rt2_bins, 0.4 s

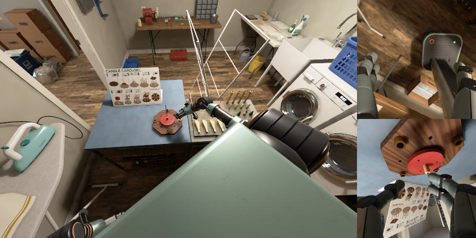R 520 -362 924, 59 36 -72, -35 92 17, 40, tips 0 -29 145, 12 28 146, -12 28 147. L 225 255 924, 0 4 -100, -3 -100 -4, 126, tips 0 75 145, 12 -74 147, -12 -74 147. Base. Camera 108 -45 1597, 45 -35 -82, -61 -79 0

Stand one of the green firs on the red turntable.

0 124 108 145 154 98 111 174 128 128 128 128 128 128 128 128 128 128 128 128 128 128 128 0 128 128 128 128 128 128 128 128 128 128 128 128
